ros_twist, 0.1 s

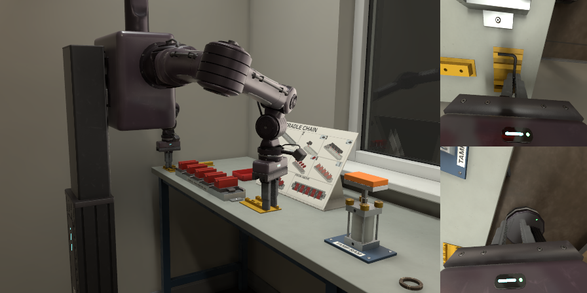R 283 -368 130, 0 0 -100, -90 -43 0, 26. L 399 645 25, -1 0 -100, -100 0 1, 5. Base. Camera -344 -1234 471, 47 86 -17, 88 -48 0

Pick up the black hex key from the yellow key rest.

right_twist: {linear: {x: 0.000, y: 0.000, z: 0.000}, angular: {x: 0.00, y: 0.00, z: 0.00}}
right_gripper: {position: 0.026}
left_twist: {linear: {x: -0.002, y: -0.001, z: 0.005}, angular: {x: 0.00, y: 0.00, z: 0.00}}
left_gripper: {position: 0.000}
cmd_vel: {linear: {x: 0.000, y: 0.000}, angular: {z: 0.00}}
